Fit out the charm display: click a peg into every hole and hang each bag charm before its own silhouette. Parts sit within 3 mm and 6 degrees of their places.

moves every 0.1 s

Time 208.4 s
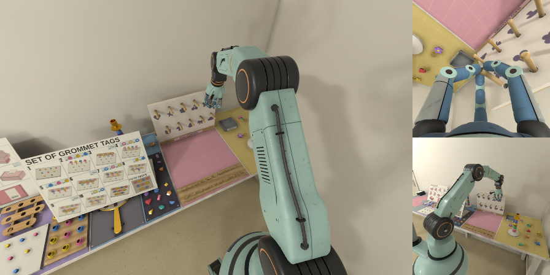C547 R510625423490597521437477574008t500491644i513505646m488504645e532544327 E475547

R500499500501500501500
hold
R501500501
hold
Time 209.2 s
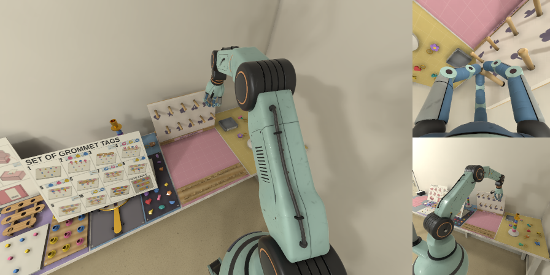C547 R509625426488597521434476571008t500491644i513505646m487504645e533546329 E475547

R497500507500499500500
R497500506
hold
Rm511499496
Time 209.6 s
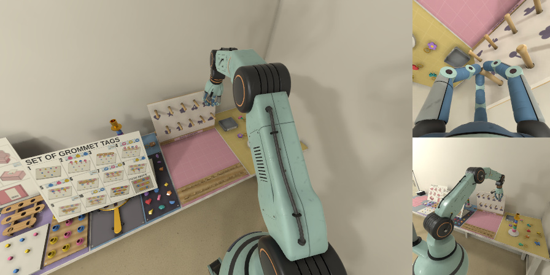C547 R508625428488597521434476571008t500491644i513505646m488504645e532549331 E475547

hold
hold
Ri489499495
hold
R499500501
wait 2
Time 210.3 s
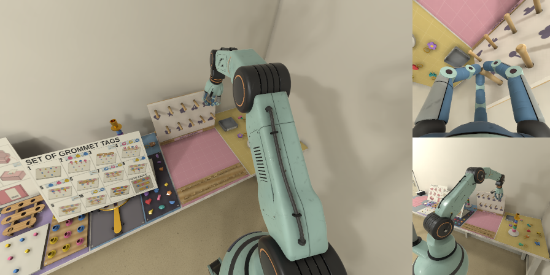C547 R508625428488597521434476571008t500491644i513505646m488504645e532549331 E475547

hold
R498500504t500506497i484496492m515496492
R497500507t500508496i481495490m518494490
R496500510
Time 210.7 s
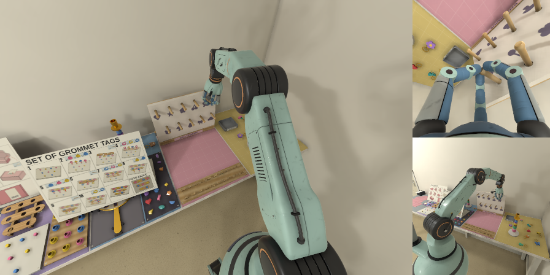C547 R507625430488597521434476571007t500491644i513504645m488504645e531551332 E475547

R495500511t500507496
R494499512t500508495i481497490m518496490
R494499510
R495499509i482496490m516496490
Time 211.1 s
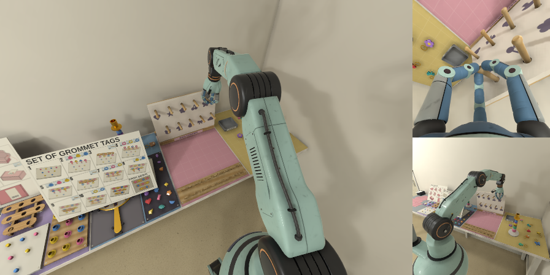C547 R506624433488597521433477571009t500486645i512502645m489500644e530556336 E475547

hold
Ri486494492m515498492
hold
hold
R498501501
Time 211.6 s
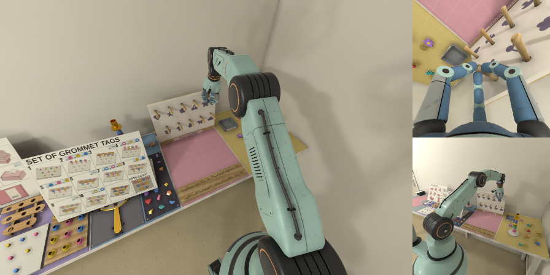C547 R506624433488597521434477571009t500483646i510503644m489499643e530556336 E475547

R499501498t500512494i490496494m511498494
R501499496t500503499i497498498m504499498
R502498495t500498501i501499500m499500500
R502498496t500495501i503499500m498500500
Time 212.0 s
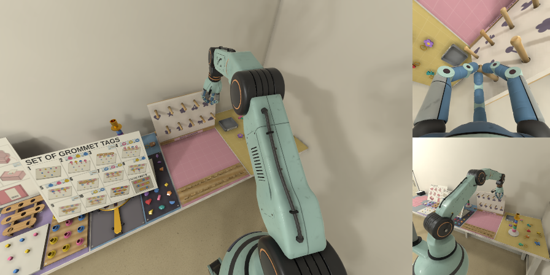C547 R506624431488597521434476571009t500485646i510505644m488500644e531552333 E475547

hold
Rt500498500
hold
hold
R500499500t500497500i504503501m495504501
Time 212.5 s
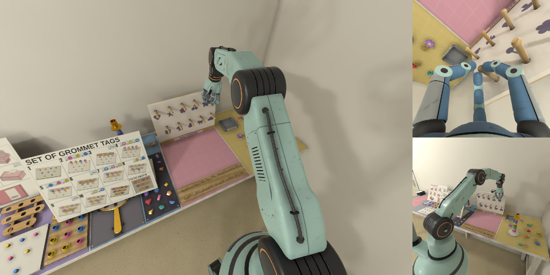C547 R506624431488597521434476571014t500481646i512504644m487500644e531552333 E475547

R501494498i506505501m494508501
R503488496t500495500i507507502m493509502
R505481492t500493500i509507502m492510502
R506479488
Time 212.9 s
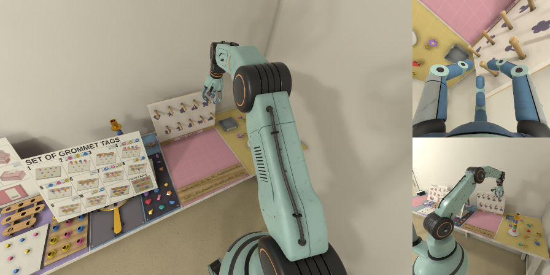C547 R508617428488597522434476571032t500474646i521511646m479510646e532549331 E475547

R506482487i505504501
R505489489m498502500
R502495494
hold
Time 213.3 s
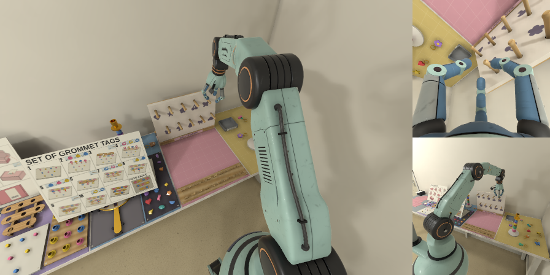C547 R510613424488597522434476571039t500472646i524514647m476513646e533543326 E475547

Rm500501500
R500500500
hold
Rt500492503i507504503m493504503
Rt500478505i522513505m478513505
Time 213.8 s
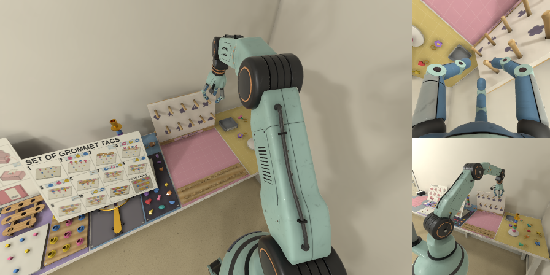C547 R510613424488597521434476571047t500468648i527516648m473516648e533543326 E475547

Rt500461503i537521502m463521502
Rt500457498i539522497m461522497
Rt500468495i528516495m472516495
Rt500484496
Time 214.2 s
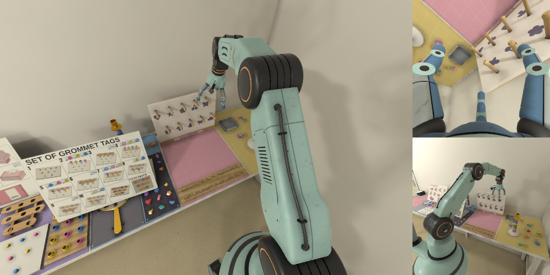C547 R510613424488597521434476571140t500422648i568539648m432539648e533543326 E475547

Rt500493498
hold
hold
R505502496499501499500t500506500i495497499m505497500
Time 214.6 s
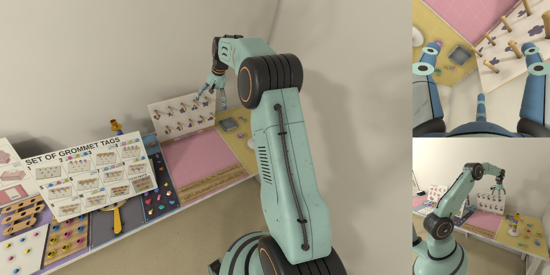C547 R510613424488597521434476571142t500418647i571541647m430541646e533543326 E475547

R511505491497503499500t500513500i490494500m511494500
R520509483495505499500t500512500i490494500
R528513477493506499500t500510500i490495500m510495500
R533515473492507498500t500506500i491495500m510494500
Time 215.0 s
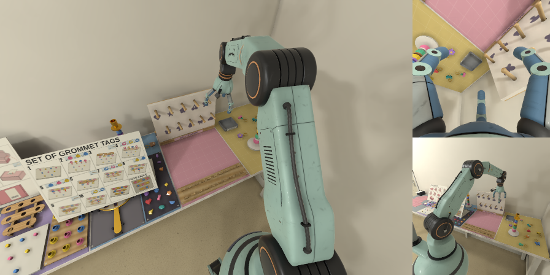C547 R520618416491599514439483577118t500433647i558534647m442534647e536539324 E475547

R534515471492508498500t500505500i491495500m510494500
R535516470492509498500t500505500i491494500m510494500
R535516471493509498500t500506500i491494500m510494500
R535517471493509498500t500508500i490494500m510494500
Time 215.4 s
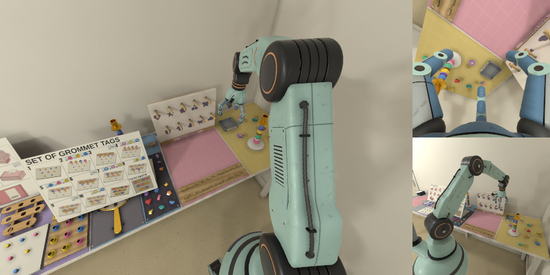C547 R535625403495600504450494586096t500439647i547527647m454526647e542534319 E475547

R535517471493508498500t500508500i490495500m510494499
R535517472493508498500t500509500i490494496m510494494
R535517474494509498500t500508500i490494492m510494490
R537518476495509498500t500508500i490494489m511494488
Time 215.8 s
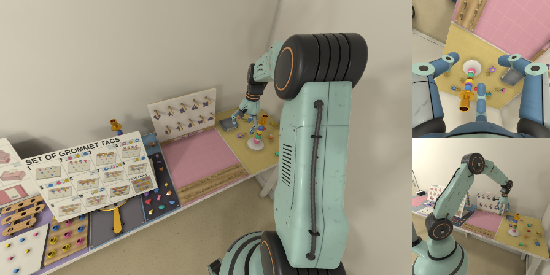C547 R551633391497600496462503592068t500450647i534519642m468519640e547532316 E475547

R539519478496509498500t500511495i490494489m510494491
R540520482496508498500t500512492i490495493m509495495
R541522487497507498500t500512489i492496496m503498498
R541523493499506499500t500513490i497498499m503498499
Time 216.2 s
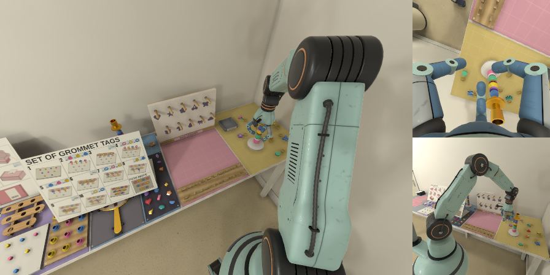C547 R567641384499600492472508596045t500463639i524514633m476514633e554533317 E475547

R542524498500505499500t500510493i498498500m502499500
R542524503501504498500t500507497i499499500
R541524506502504498500t500501501i498499499m501499499
R541525509502504499500t500497502i494497497m506497497
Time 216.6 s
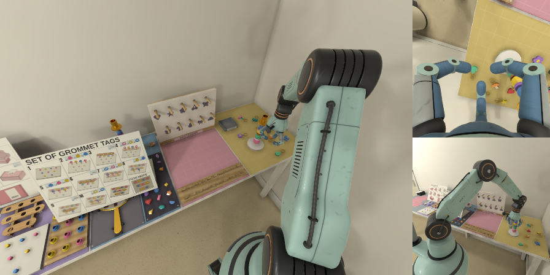C547 R585652385499600493479507597036t500473633i522512633m478513633e563539323 E475547

R540525511502503499500t500498499i499500500m501500500
R539526512503504498500t500505498
R538527513504505498500t500504498
R537528515504505499500m498501501
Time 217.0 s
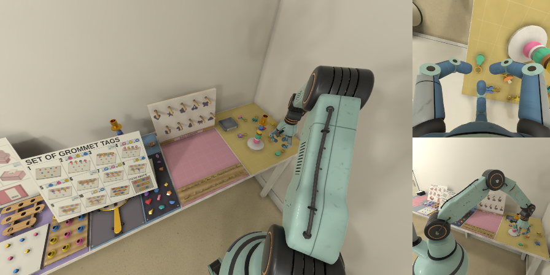C547 R605665391501600497486503599033t500475632i521512632m479512632e573550329 E475547

R536529516503506499500
R532530515503507499500i501500500m499500500
R526530513503506500500
R516524508501505500500
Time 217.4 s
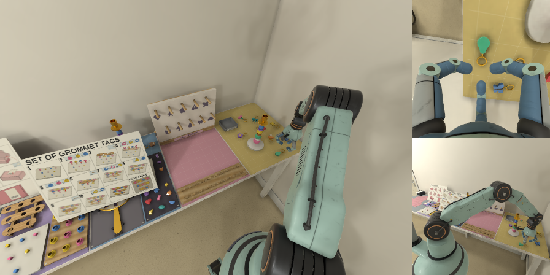C547 R618678397500600500495500600034t500475632i522512633m478512633e582564334 E475547

R508517504500503500500
R503508502
R500503501501501500500
R499500500
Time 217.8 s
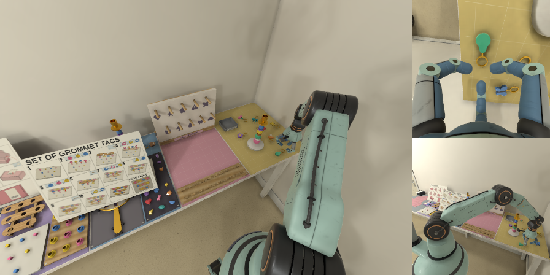C547 R619681398500600500498500600034t500475632i522512633m478512633e584569336 E475547

R500500500500500500500
hold
R500500500
R500500500
R500505501500501500500
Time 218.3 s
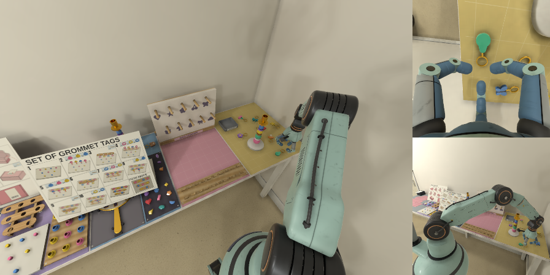C547 R619681398500600500497500600034t500475632i522512633m478512633e584569336 E475547

R500512502500503500500
R500519502500503500500
R500523502500503500500
R500520501
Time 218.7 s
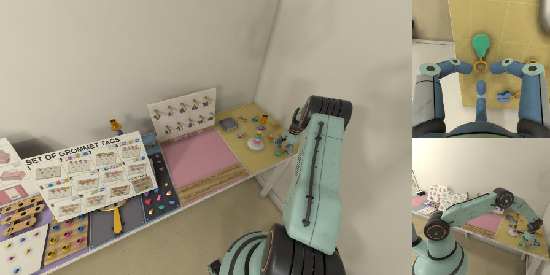C547 R619688399500600500502500600034t500475632i522512633m478512633e585575338 E475547

R500514500
R500507500
hold
hold
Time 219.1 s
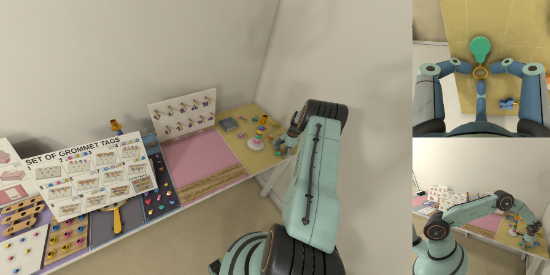C547 R619692399500600500502500600034t500475632i522512633m478512633e586578338 E475547

Rt500505500i496498500m504498500
hold
Ri496498500m504498500
Rt500503500i496498500m504498500
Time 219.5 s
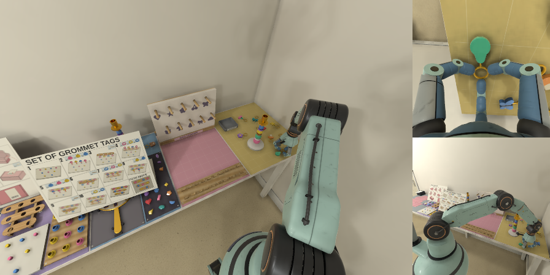C547 R619692399500600500502500600025t500479632i518510633m482510633e586577338 E475547

Rt500500501i499500500m501500500
Rt500501499i497498498m503498498
Rt500503498i495497497m505497497
hold
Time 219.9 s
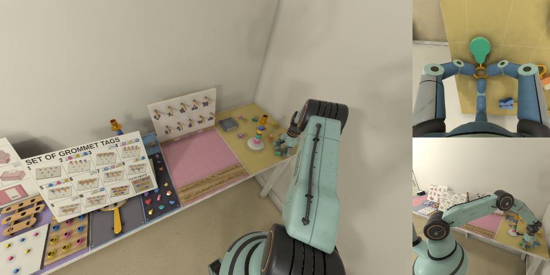C547 R619692399500600500502500600021t500480632i516509632m484509632e586577338 E475547

hold
R500492501
R500484501
R500478500
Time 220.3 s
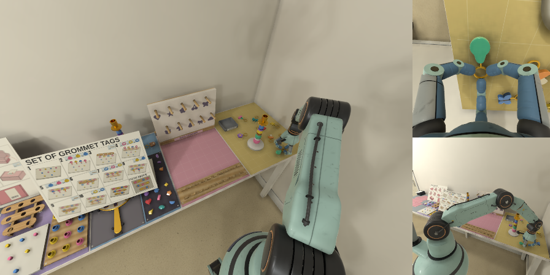C547 R619689399500600500502500600021t500480632i516509632m484509632e585575338 E475547

R499476499501500499500
R493482497505496496500
R484489495509492494500
R471492492511490492500m505497497
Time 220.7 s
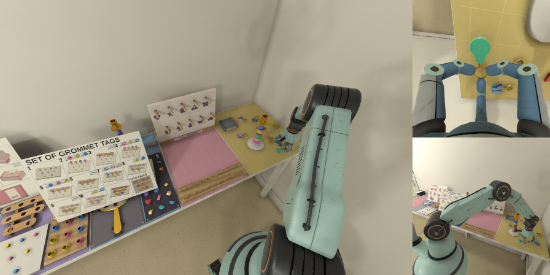C547 R616681398505600508496493600021t500480632i516509632m484509632e581564334 E475547

R460492489512488491500
R451492487513487492500i495497498
R444492487515487493500t500503498
R439491488516486493500
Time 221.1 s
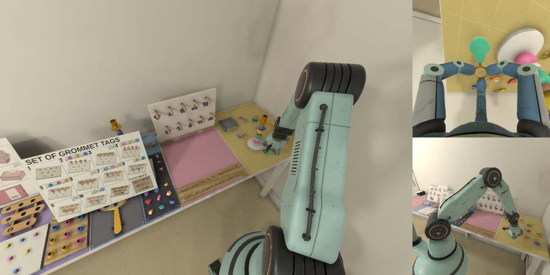C547 R595677394514594530476474594021t500480632i516509632m484509632e567547329 E475547

R437491491516485493500
R435491496517484495500
R434490503518483496500
R436490507517483497500
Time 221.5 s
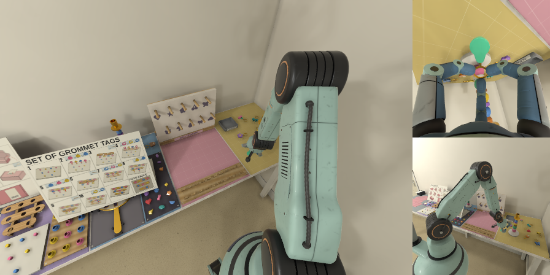C547 R564672393511580559449454573021t500480632i516509632m484509632e553541326 E475547

R438490511517482497500
R438490513518482497500
R438490513518482497500
R438490514519482498500
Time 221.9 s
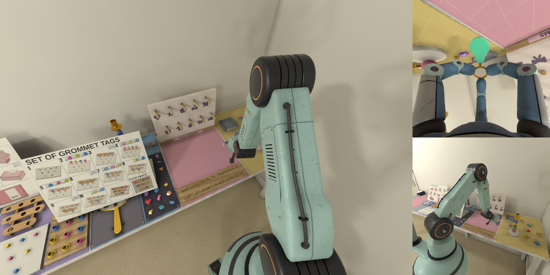C547 R536667399497561579431442543021t500480632i516509632m484509632e540543328 E475547

R439491515519482498500
R440490515520482498500
R440490515521482498500
R439490516522483497500
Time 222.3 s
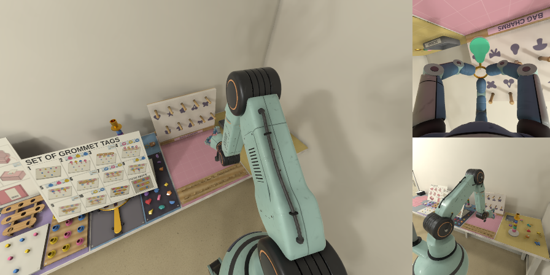C547 R509662405476536590422437505021t500480632i516509632m484509632e528552332 E475547

R441491517523484497500
R445492519523486498500
R453494520523488498500
R469497518518492498500
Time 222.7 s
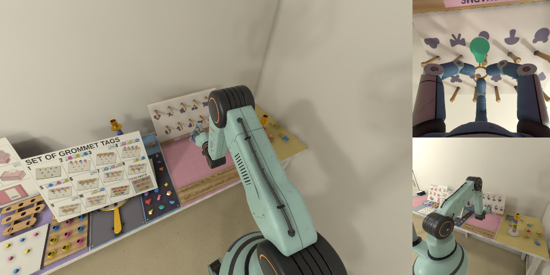C547 R486657412459507591422445470021t500480632i516509632m484509632e518566337 E475547

R483499514513495498500
R494500508507498499500
R499501503
hold
hold
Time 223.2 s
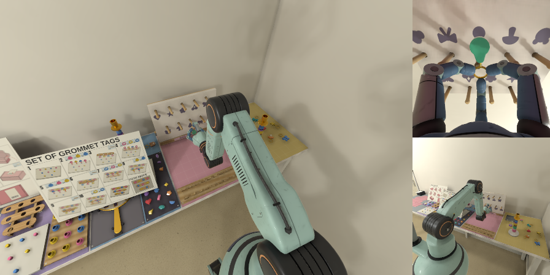C547 R483657415457500590422449463021t500480632i516509632m484509632e517573339 E475547

R500502506500499501500
R499503512499499502500
R497502515i495498496
R494501516
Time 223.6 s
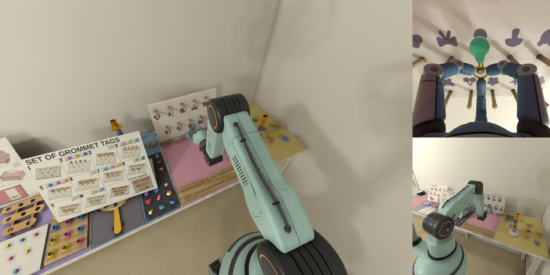C547 R482658420456500590423448463021t500480632i516509632m484509632e517575340 E475547

R493501514
R493502512
R495502510
R496502508t500502499i496498498m503498498
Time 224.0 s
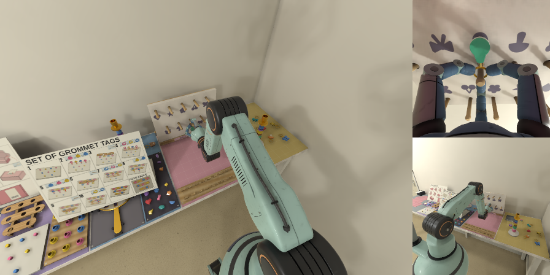C547 R480658425456500590423448463021t500480632i516509632m484509632e517577341 E475547

R498501504t500501499i499499499m501499499
Rt500499500i501501500m499501500
Rt500497500i503502500m497502500
Rt500495500i505503500m496503500
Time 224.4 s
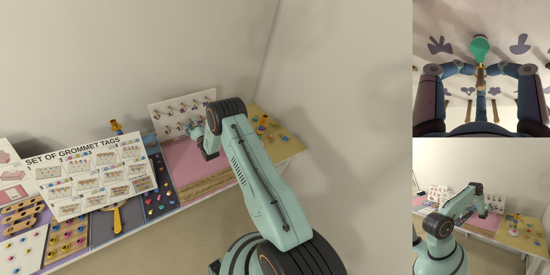C547 R479659426456500590423448463023t500479632i516509631m483510632e517578341 E475547

Rm495503500
Ri503502500
Ri502501501m498501501
hold
hold
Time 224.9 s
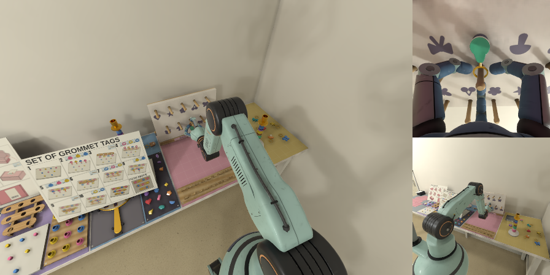C547 R479659426456500590423448463033t500475632i521512632m479512633e517578341 E475547

R503499494
R507498486
R511497477
R515498471499501499500
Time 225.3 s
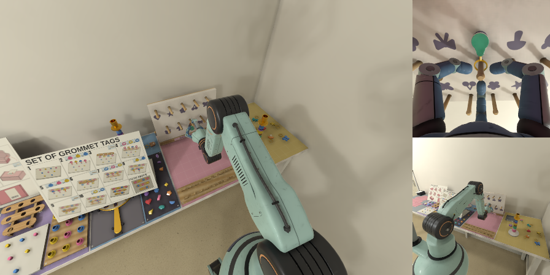C547 R482658420456500590423448463034t500475632i521512632m478512633e517575340 E475547

R521500472494502492500
R530502474489502485500
R542504476485504482500
R553508478483505480500
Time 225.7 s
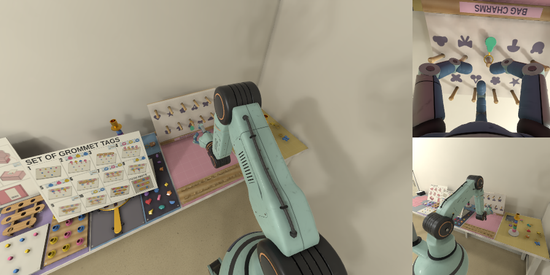C547 R495659409462521590413458473034t500475632i521512632m478512633e523561336 E475547

R558509482484506480500
R559510484485506481500
R560510485484505482500
R561510486484505483500
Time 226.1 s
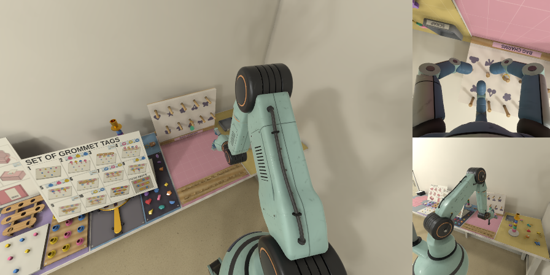C547 R521664401479550584403480488034t500475632i521512632m479512633e535548331 E475547

R561509487485505484500
R561509487485504484500
R560509488484504485500
R561509488484503486500
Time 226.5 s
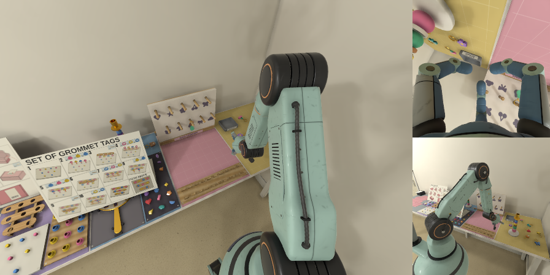C547 R548669395498570571400501496034t500475632i521512632m479512633e546542327 E475547

R561508488484502487500
R562508489484502488500
R563508491483501490500
R563508494483500491500
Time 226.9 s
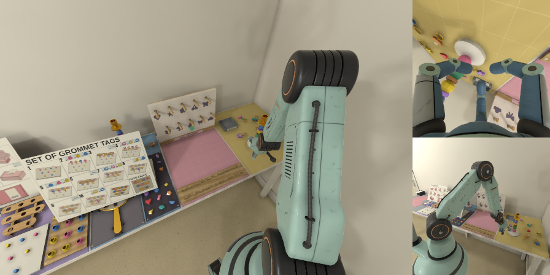C547 R575673390512584553402517495034t500475632i521512632m479512633e558540325 E475547

R563508500483499493500
R559508506483498495500
R550507516484497498500
R540505526485496502500
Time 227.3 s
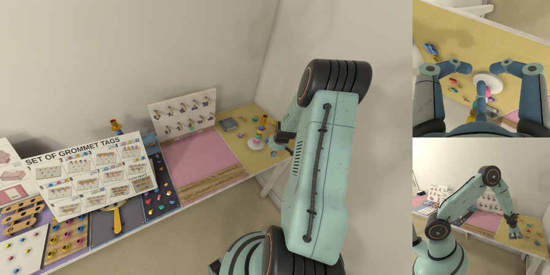C547 R600677392517593531403522487034t500475632i521512632m479512633e569547328 E475547

R526505533487494503500
R514505536488493503500
R506504536490492503500
R502504535491492504500
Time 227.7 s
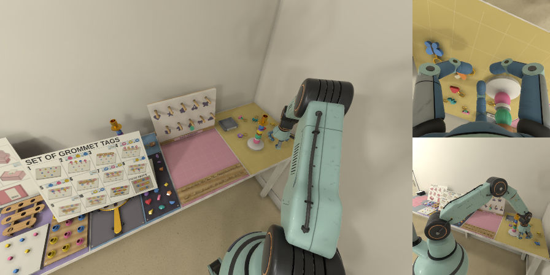C547 R607679406509598515404513474034t500475632i521512632m479512633e575562336 E475547

R500503531492492504500
R499503526493492504500
R498502518493493504500
R499502511494494503500
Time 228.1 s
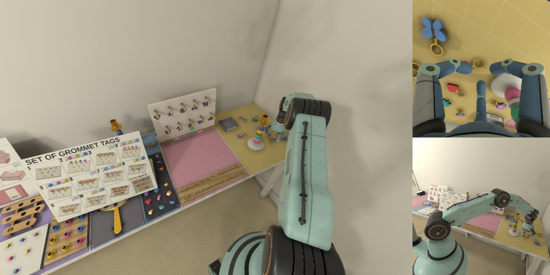C547 R606681417502600503408503461034t500475632i521512632m479512633e577580343 E475547

R500501506497497502500
hold
hold
R500506501
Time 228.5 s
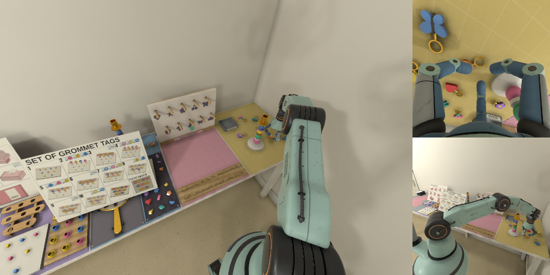C547 R606681418500600500409500459034t500475632i521512632m479512633e578585344 E475547

R499513502500501500500
R499519502500502500500
R499522502500502500500
R499520501
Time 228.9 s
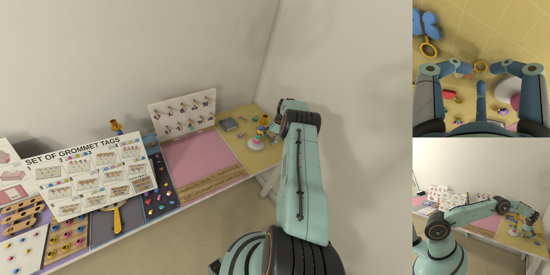C547 R606688419500600499408500461034t500475632i521512632m479512633e578592345 E475547

R500514500501501500500
hold
R501502500
R500500500
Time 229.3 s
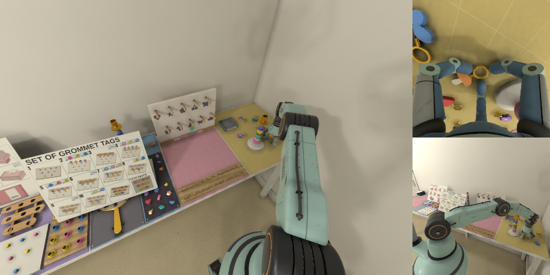C547 R606692419500600500408500462034t500475632i521512632m479512633e578594345 E475547

Rt500506501i496498501m505497500
Ri496498501
Rt500505500i496498500
Rt500500499i498499499m501499499
